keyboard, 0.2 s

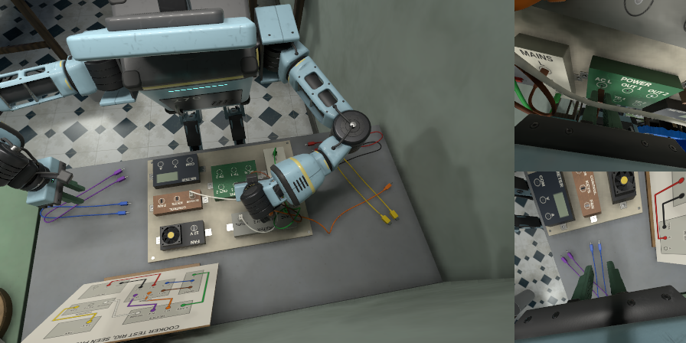R -485 708 244, 17 98 2, 16 -1 -99, 25. L -18 855 344, -10 79 60, -99 0 -16, 11. Base. Camera 932, 0 91 40, 100 0 0

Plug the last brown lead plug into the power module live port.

L> f2 x11
